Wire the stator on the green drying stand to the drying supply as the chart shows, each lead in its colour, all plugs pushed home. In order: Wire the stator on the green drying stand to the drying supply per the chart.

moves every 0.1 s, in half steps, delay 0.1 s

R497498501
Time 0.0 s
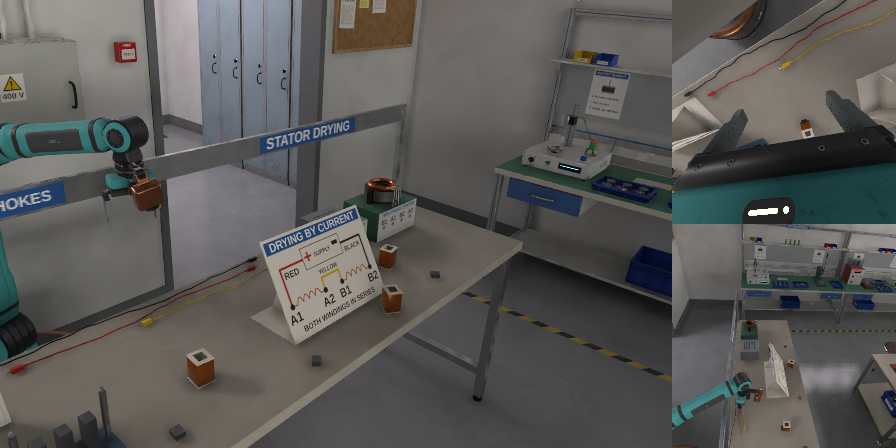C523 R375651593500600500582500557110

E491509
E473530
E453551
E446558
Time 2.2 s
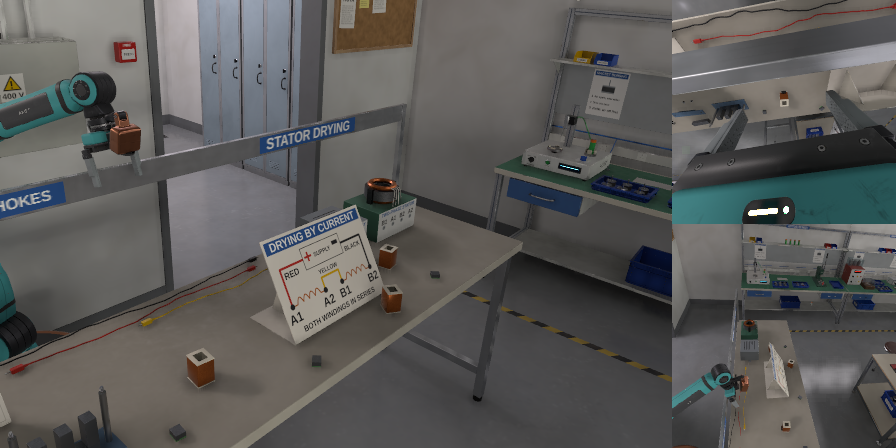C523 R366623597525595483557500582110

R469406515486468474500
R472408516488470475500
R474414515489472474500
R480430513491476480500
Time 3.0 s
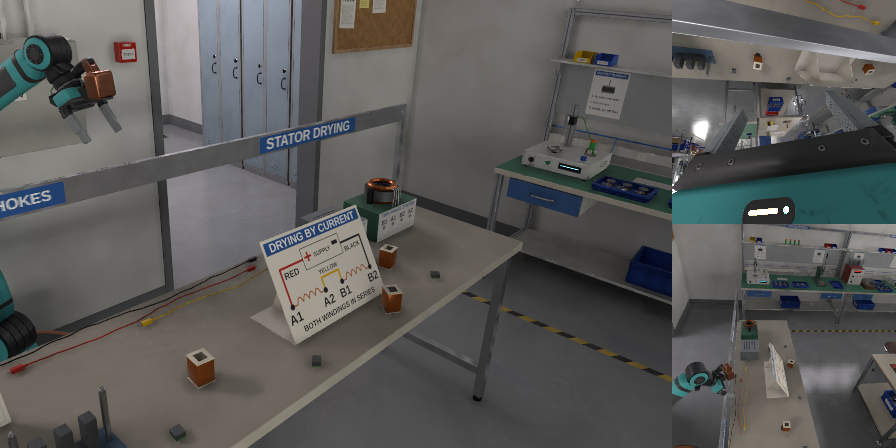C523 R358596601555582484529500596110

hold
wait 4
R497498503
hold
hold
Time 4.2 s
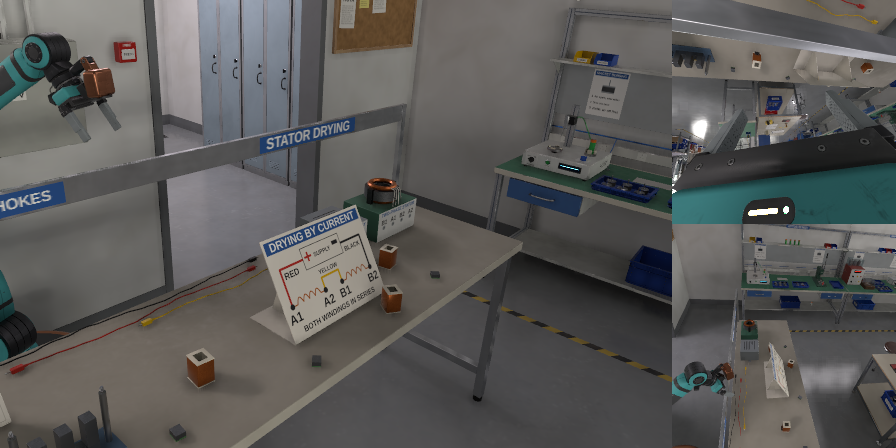C523 R358596601555582484528500596110

B494524500
B493530500
B491536501
B489542501
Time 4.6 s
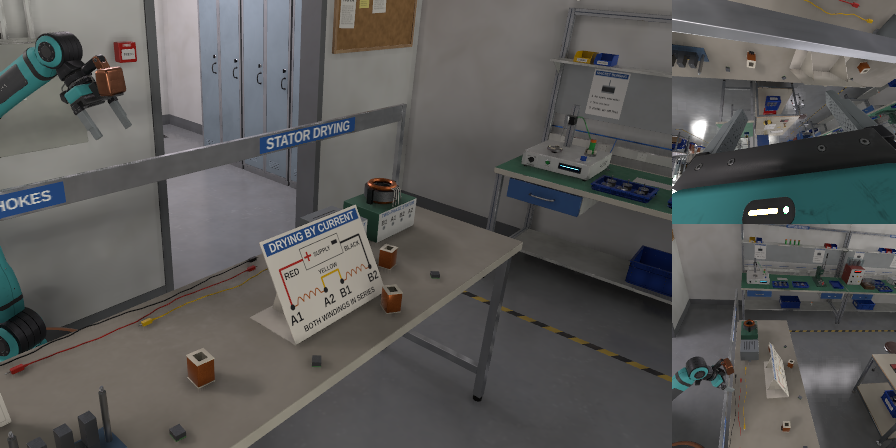C523 R364596608555582484528500596110

B488547501
B487551500
B486556500
B485561500
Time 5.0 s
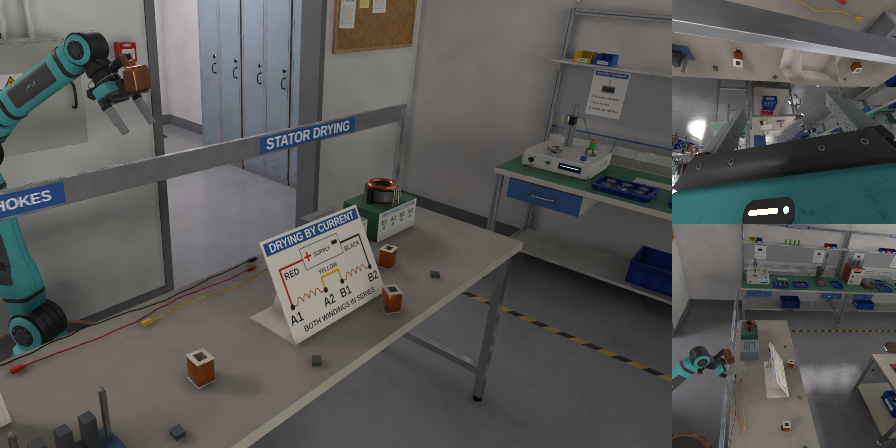C523 R377596622555582484528500596110

B484565501
B483568501
B482571501
B481573501
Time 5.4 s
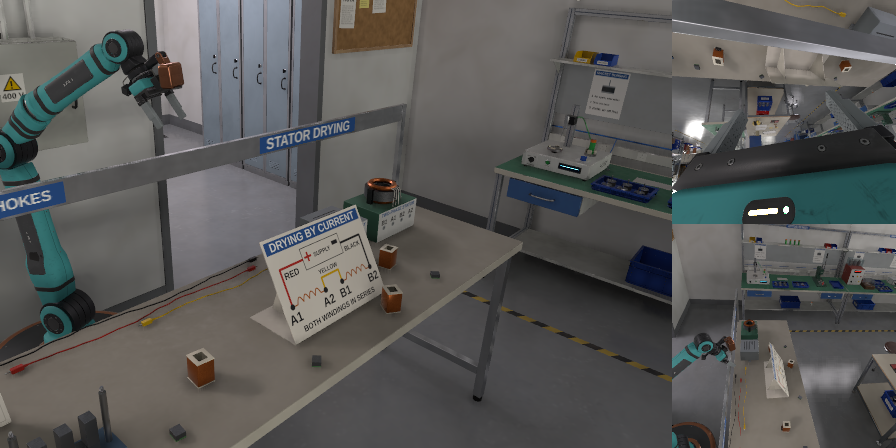C523 R394596642555582484528500596110

B481575501
B481577501
B480578500
B480578500
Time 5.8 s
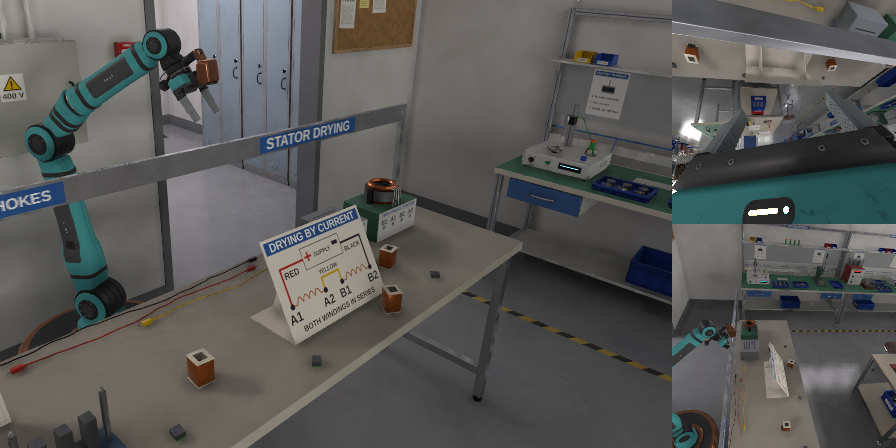C523 R414596666555582484528500596110

B480578501
B481578501
B481577501
B481575501
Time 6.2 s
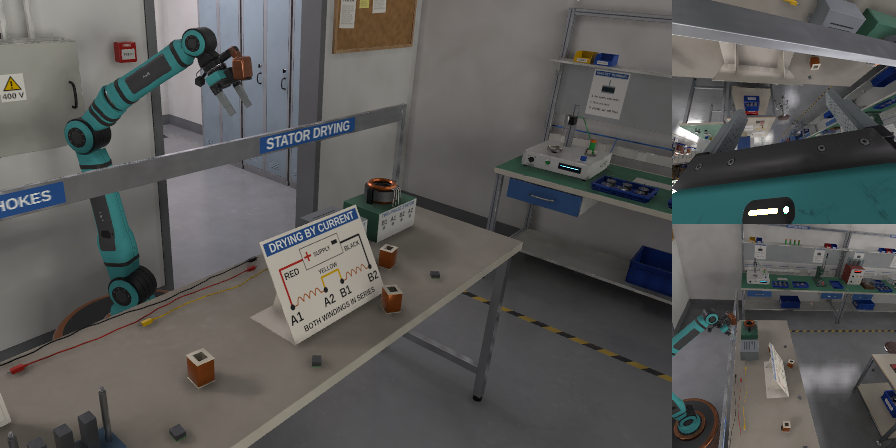C523 R435596691555582484528500596110

B481572501
B482570500
B483567500
B484563501
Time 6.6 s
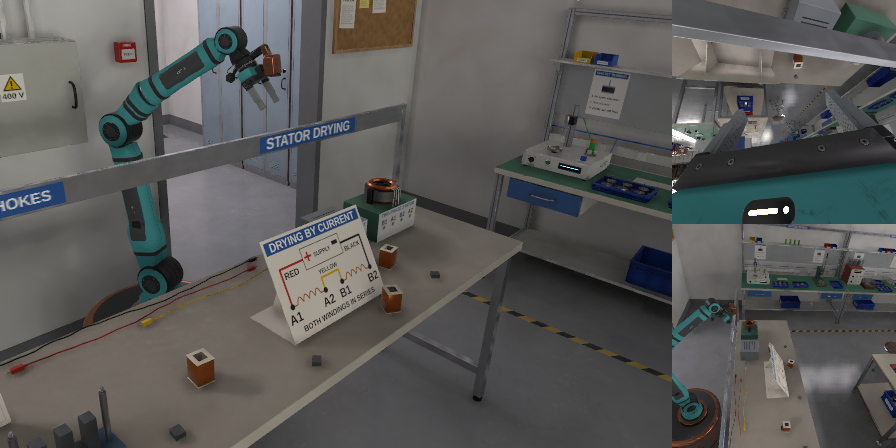C523 R455596714555582484527500596110

B485559501
B486555501
B488551500
B489545500
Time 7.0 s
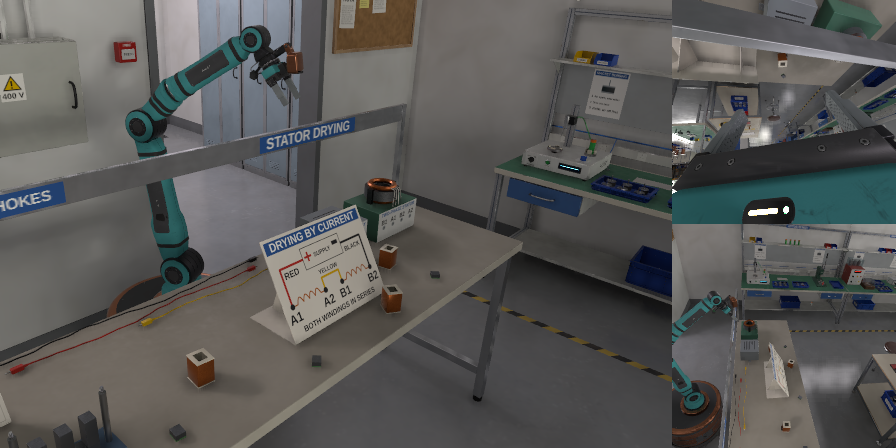C523 R471596733555582485527500596110

B490540500
B491534501
B493528501
B494522500
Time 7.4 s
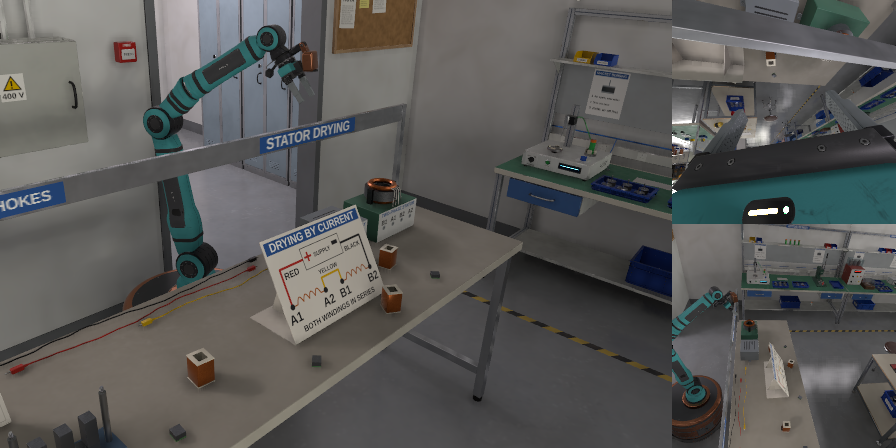C523 R482596746555582485527500596110

B496516500
B498510500
B499505500
B499504500
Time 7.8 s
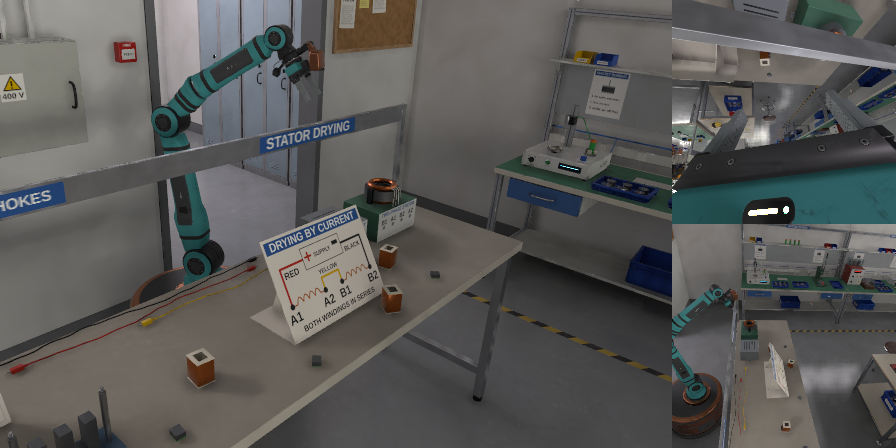C523 R487596752555582485527500596110

B498508500
B496515500
B494522500
B493529500
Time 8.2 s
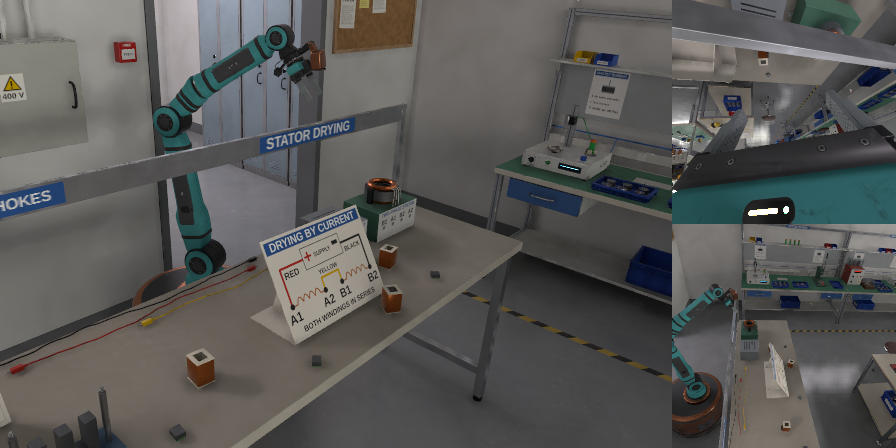C523 R489596754555582485527500596110

B492534500
B490540500
B489545500
B488551500
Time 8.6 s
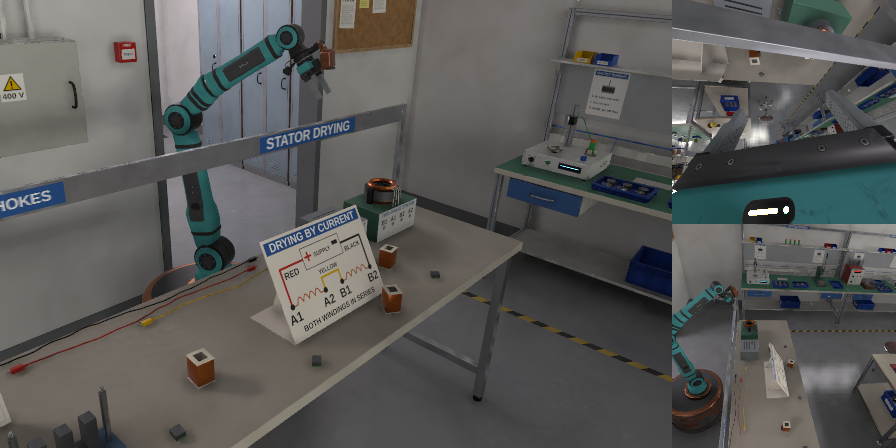C523 R498596764555582485527500596110

B487555500
B485559500
B484563500
B483567501
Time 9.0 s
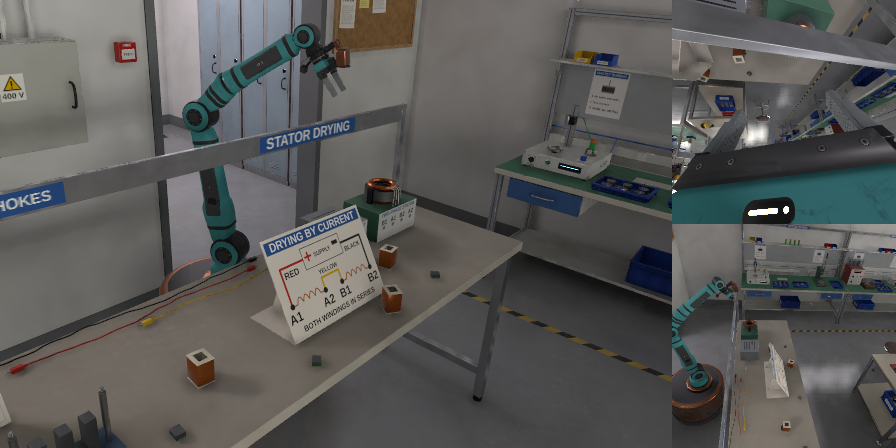C523 R512596781555582485527500596110

B483570501
B482573500
B482575500
B481577500
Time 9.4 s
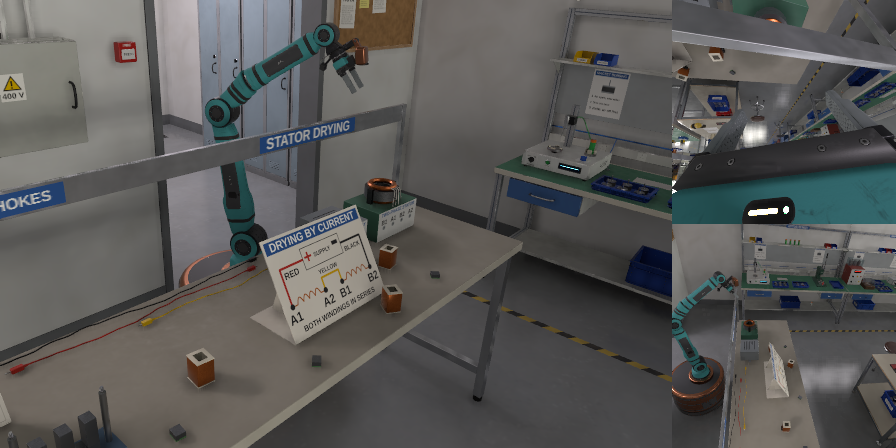C523 R530596803555582485527500596110

B481577500
B481578500
B481578500
B481578500
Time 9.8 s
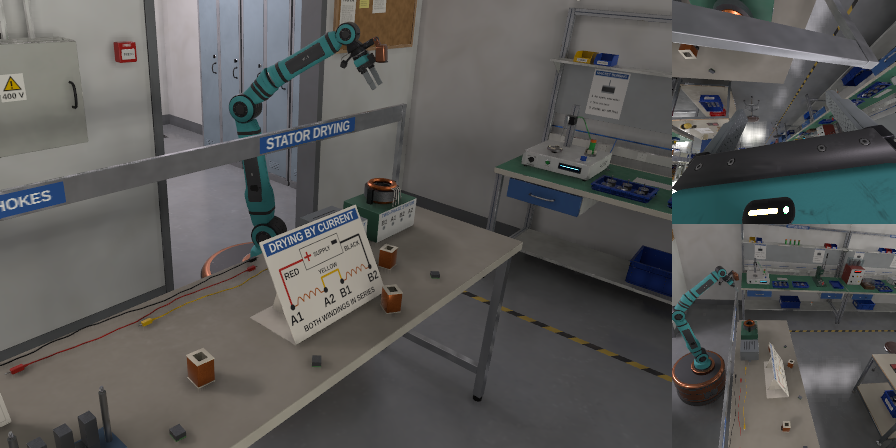C523 R551596827555582485527500596110

B481577500
B481576501
B482574501
B483571500
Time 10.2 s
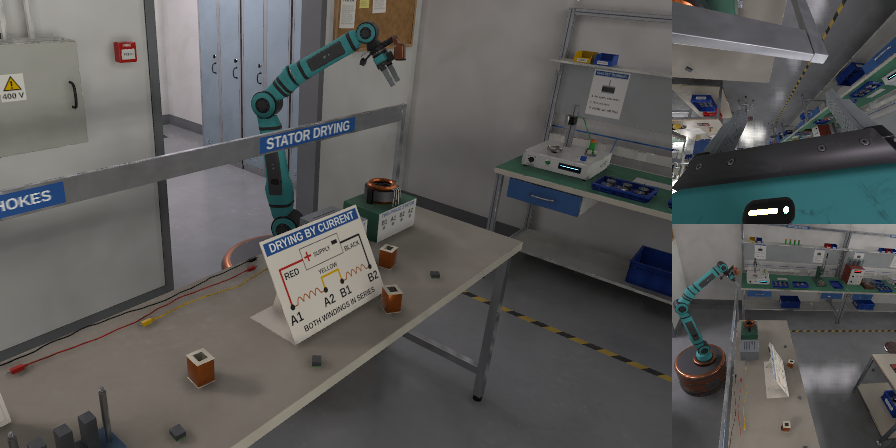C523 R572596851555582485527500596110

B484567500
B484564500
B485561500
B486557500
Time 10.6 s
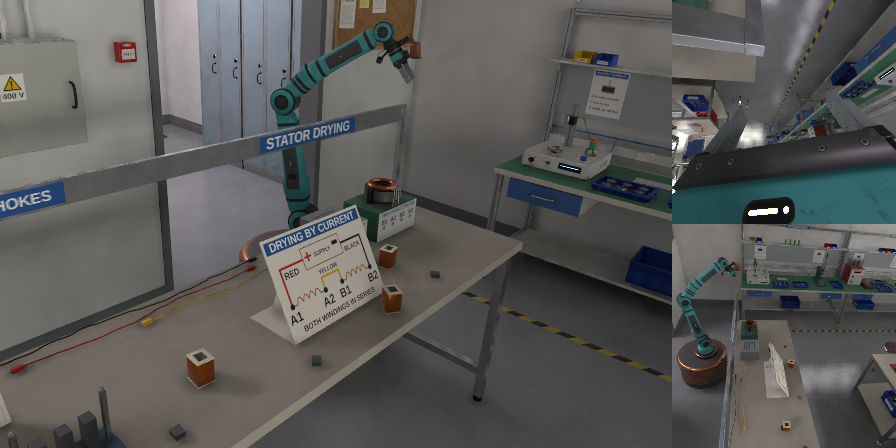C523 R590596872555582485527500596110

B487552500
B488547500
B490541500
B491536501
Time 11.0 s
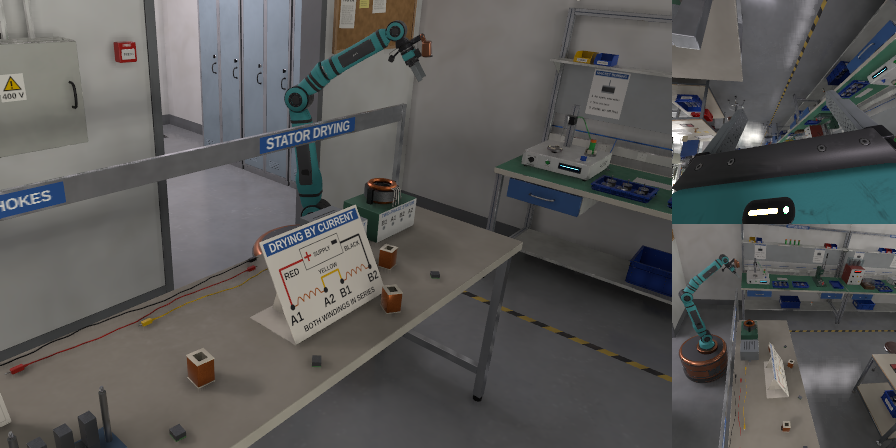C523 R605596889555582485527500596110

B493530501
B494524500
B496518500
B497511500
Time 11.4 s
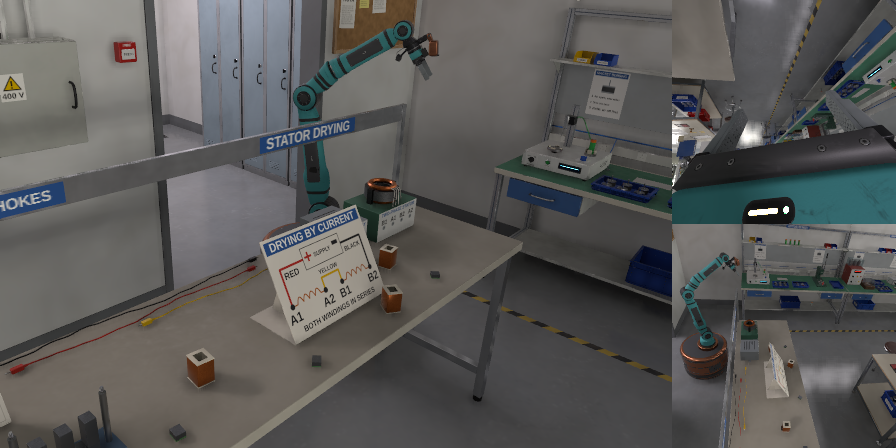C523 R613596899555582485527500596110

B499506500
B499504497
B498507491
B497512483
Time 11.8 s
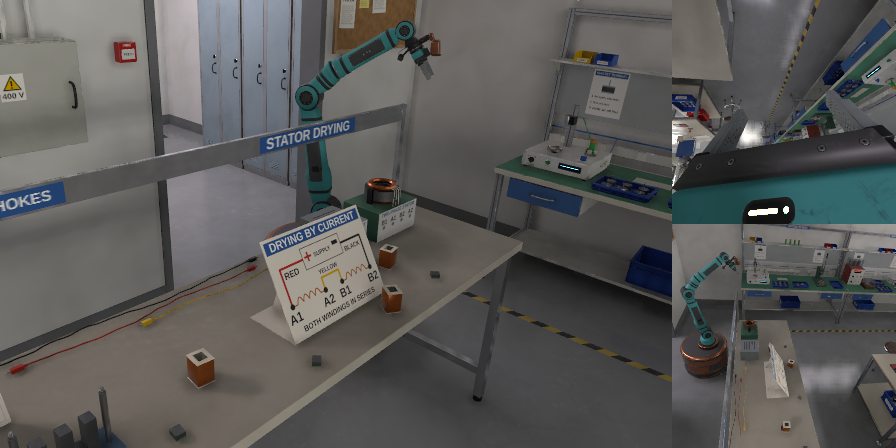C523 R615596901555582485527500596110

B496519476
B495525469
B493531462
B492536455
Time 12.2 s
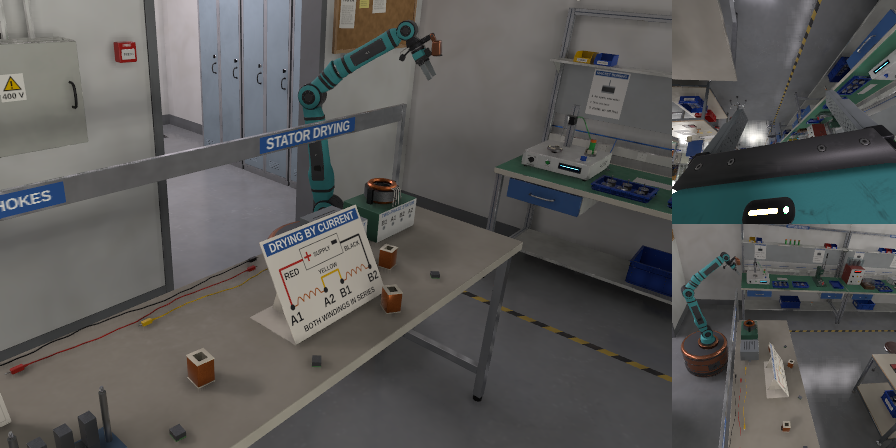C523 R617596899554582481533500595110

B491542449
B491547442
B490551436
B490555431
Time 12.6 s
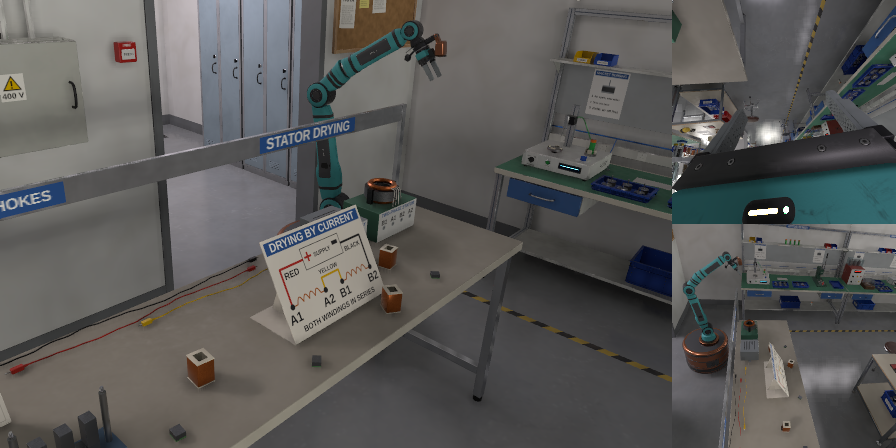C523 R621596895551582474545500589110

B489560427
B489564422
B488567418
B488569415
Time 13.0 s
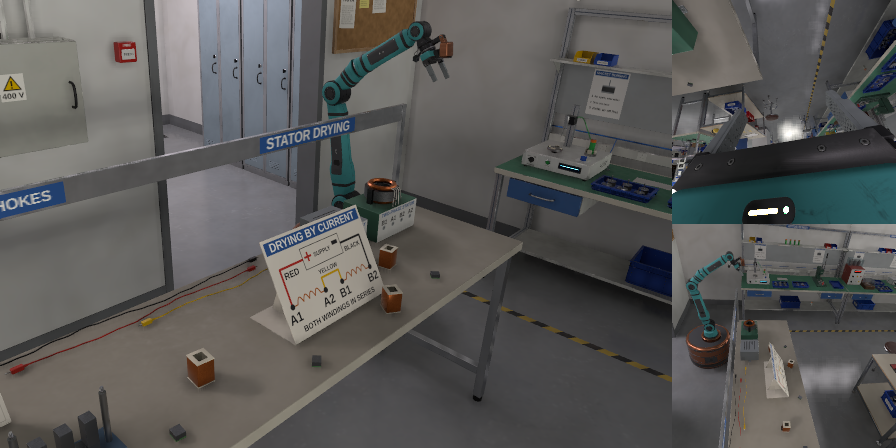C523 R626596888545582464562500578110

B488571413
B488573410
B488574408
B487575408
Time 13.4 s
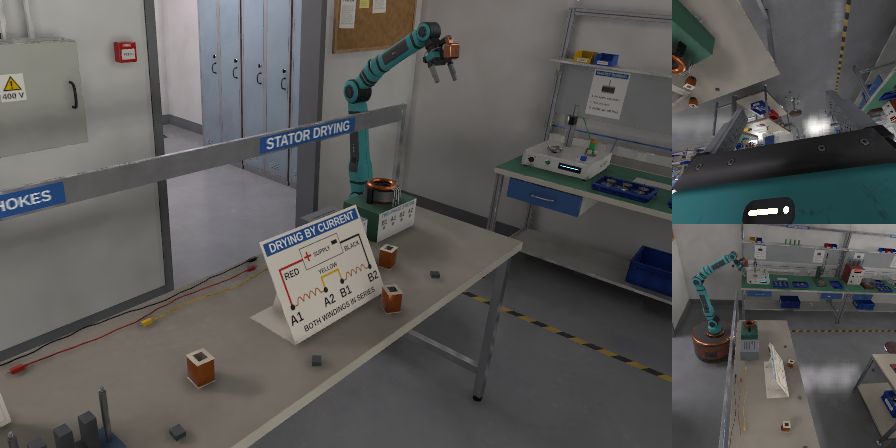C523 R629596878535582455579500561110

B487575408
B487575408
B488574408
B488573410
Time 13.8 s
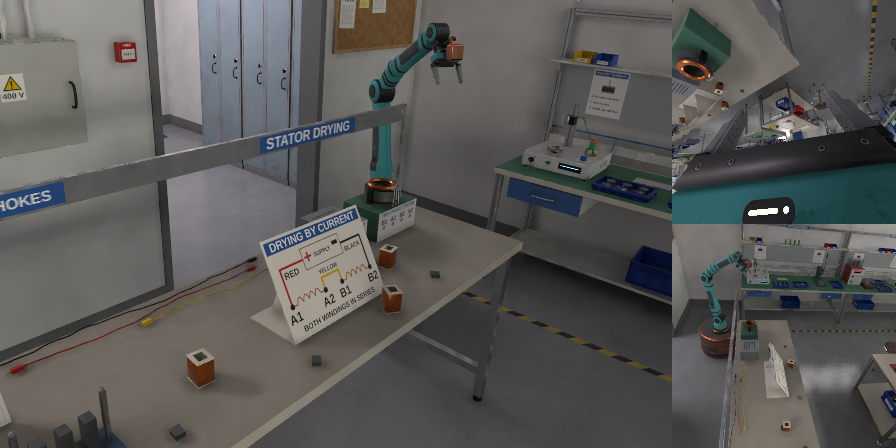C523 R630596867523582447592500539110

B488571413
B488569416
B489566419
B489563422
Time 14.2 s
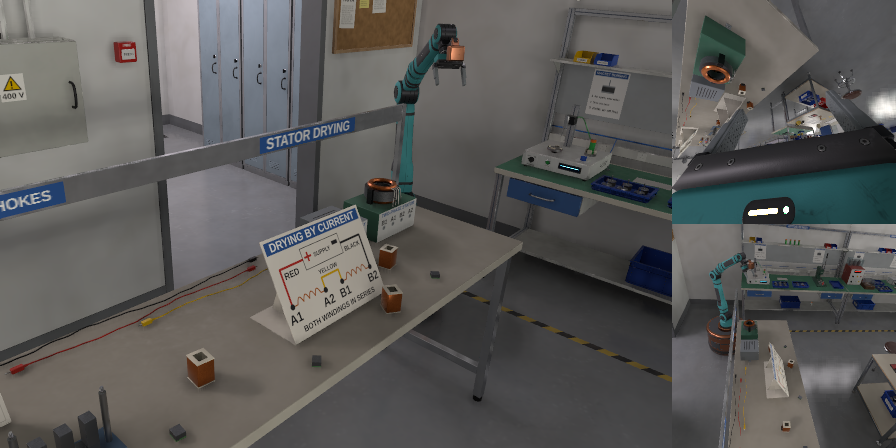C523 R629596856509582443599500515110

B489559427
B490555432
B491550438
B491546443
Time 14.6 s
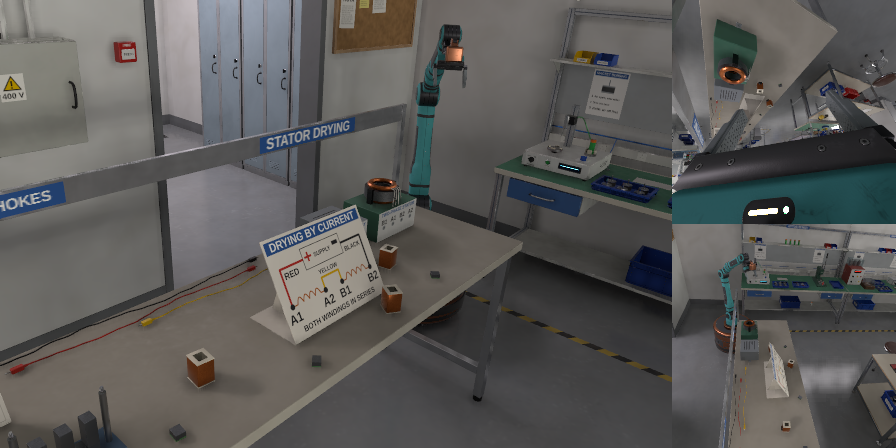C523 R626596848497582443600500495110

B491541450
B492536456
B494530463
B495524470
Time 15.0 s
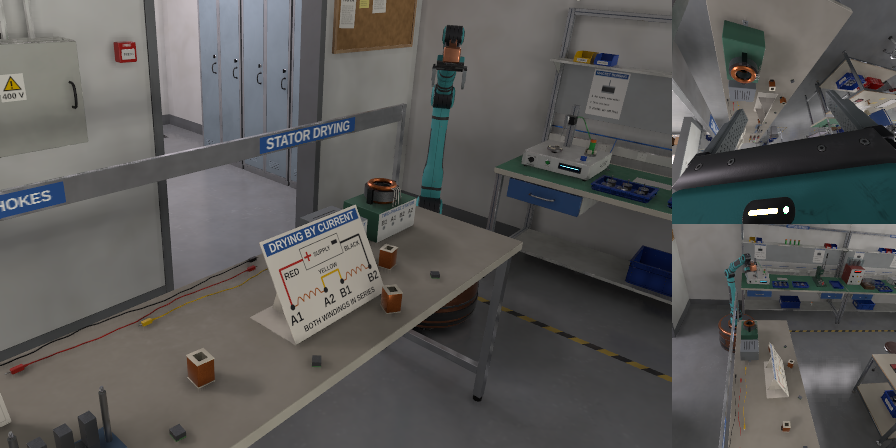C523 R622596842489582444598500480110

B496518477
B497512485
B499506492
B499504498
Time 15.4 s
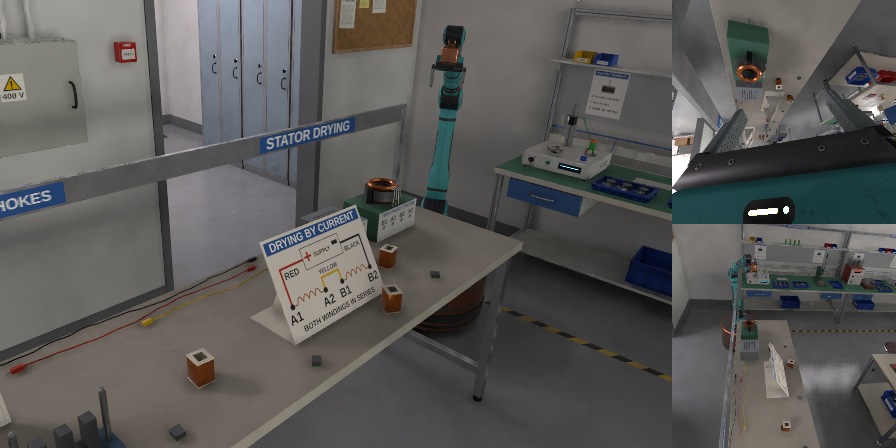C523 R620596839485582445596500474110

B498507500
B496515500
B494524500
B492532500
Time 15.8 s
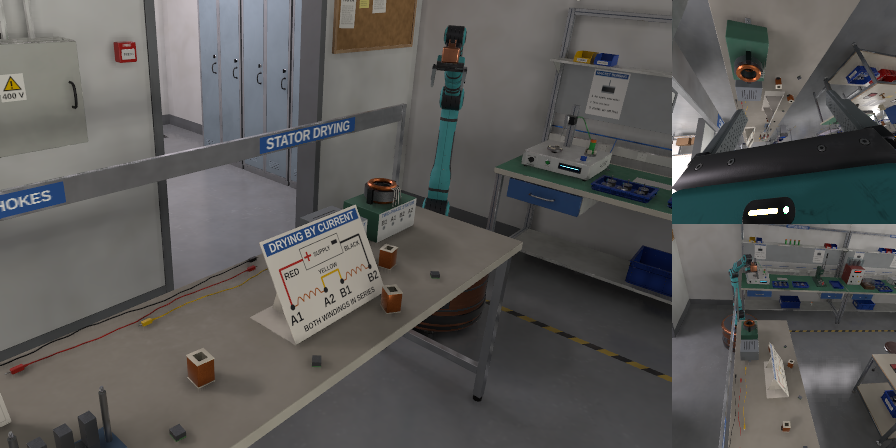C523 R622596838485582444596500473110

B490538500
B489545500
B487551500
B486557500
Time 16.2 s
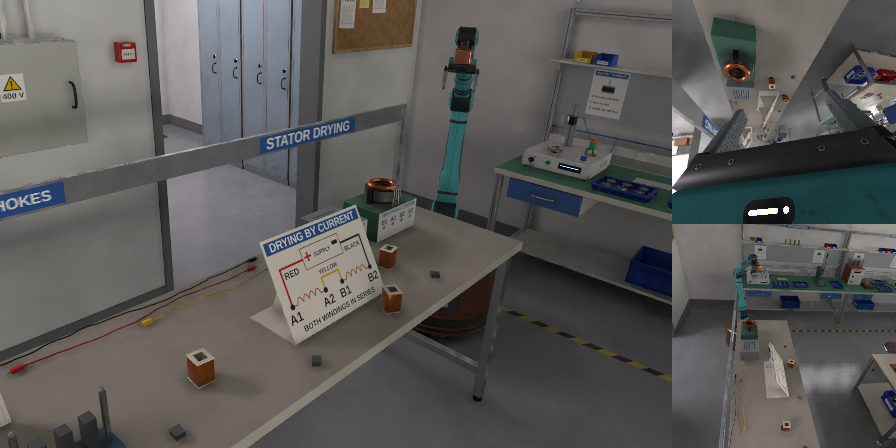C523 R633596828485582445596500473110

B484562500
B483567500
B482570500
B482573500
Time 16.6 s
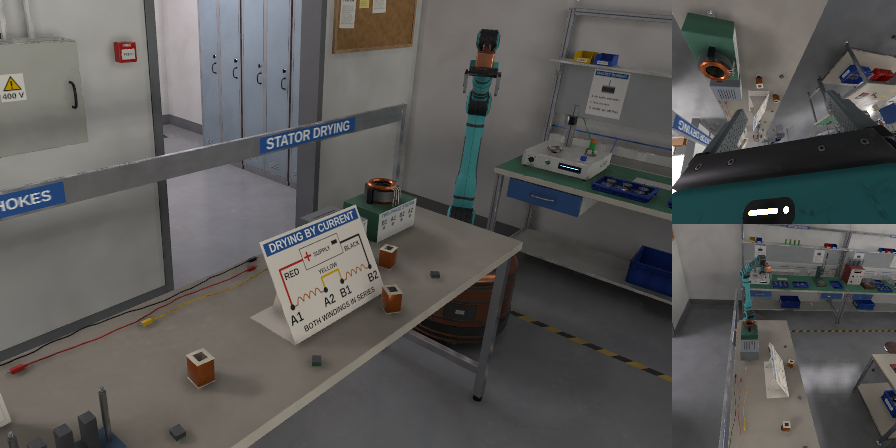C523 R652596812485582445596500473110

B481575500
B481576500
B481576500
B481576500
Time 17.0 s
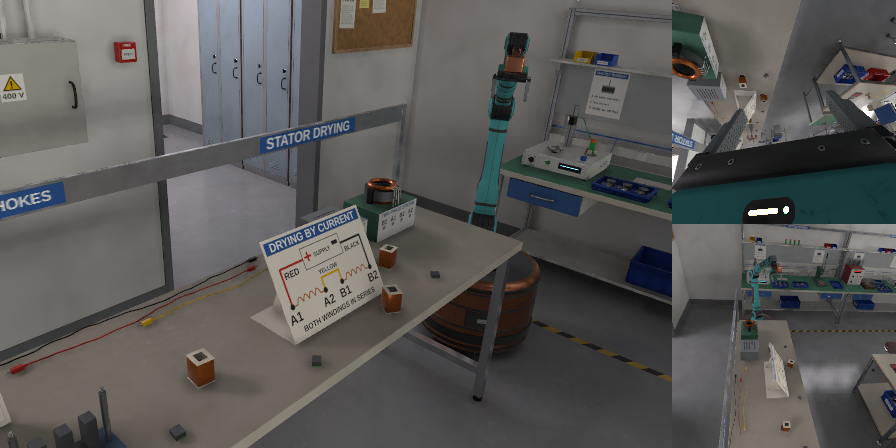C523 R676596792485582445596500473110

B481575500
B482572500
B483569500
B483566500
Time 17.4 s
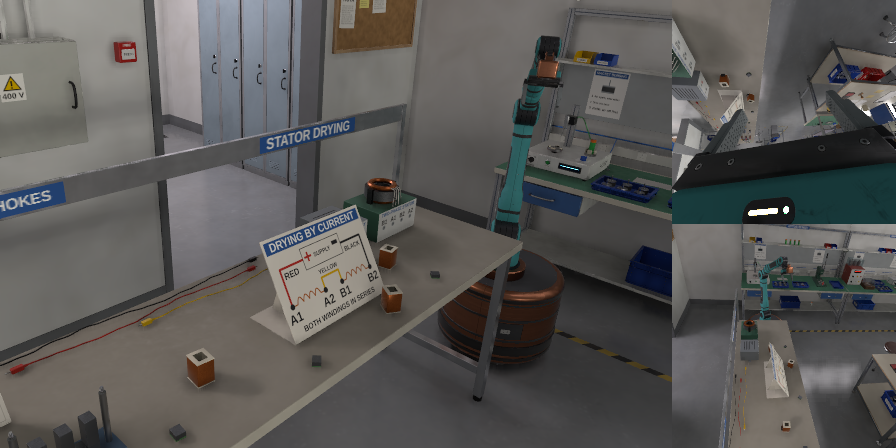C523 R700596772485582445596500473110

B484562500
B486556500
B488550500
B489544500
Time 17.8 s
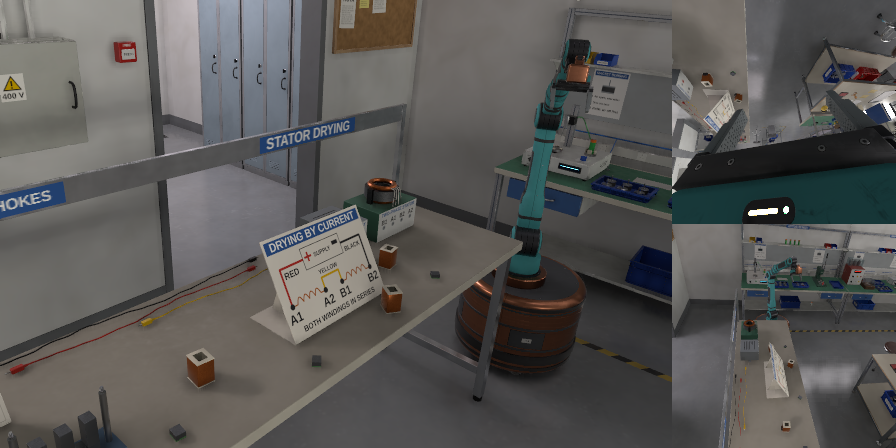C523 R719596756485582445596500473110

B490537500
B492530500
B495522500
B497514500
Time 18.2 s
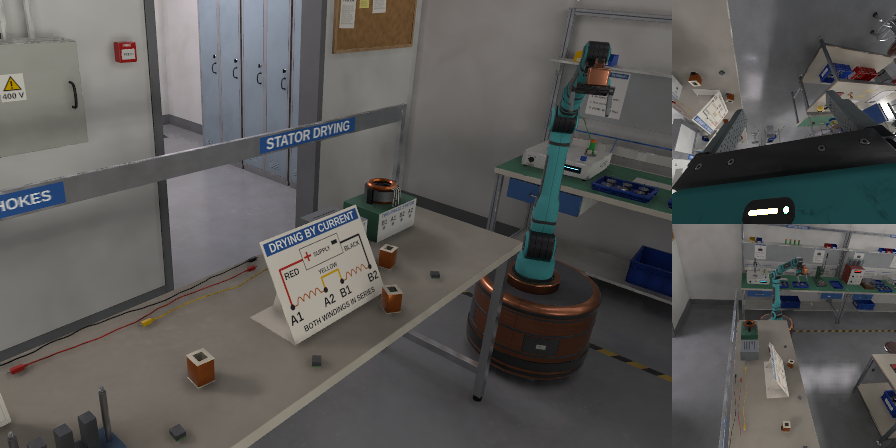C523 R732596746485582445596500473110

B498507500
B499504497
B498507491
B497513484
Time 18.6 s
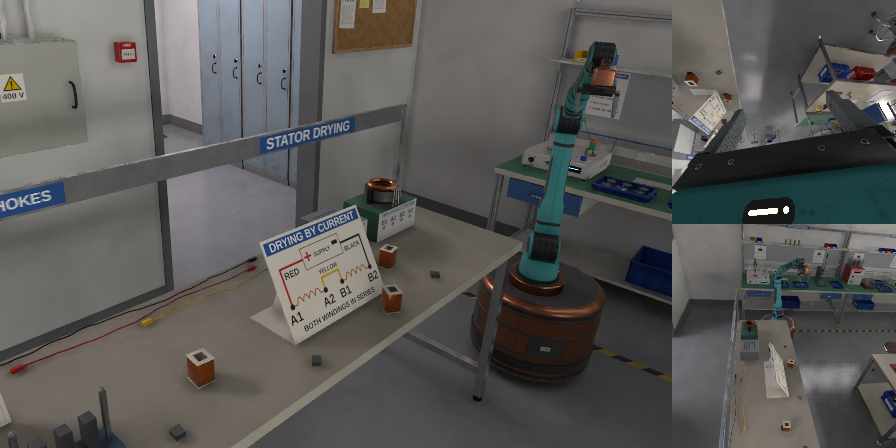C523 R734596743485582445596500473110

B495519476
B494525469
B493531462
B492536455
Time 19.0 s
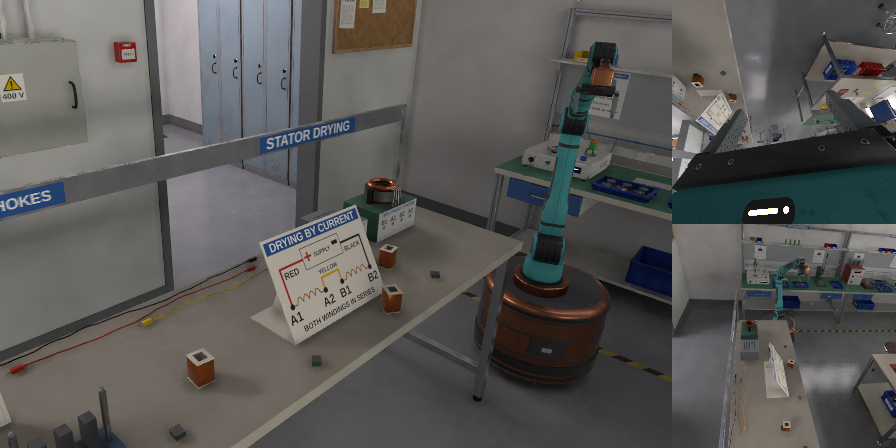C523 R732596742481582446594500467110

B491541448
B491547442
B490552437
B489556431
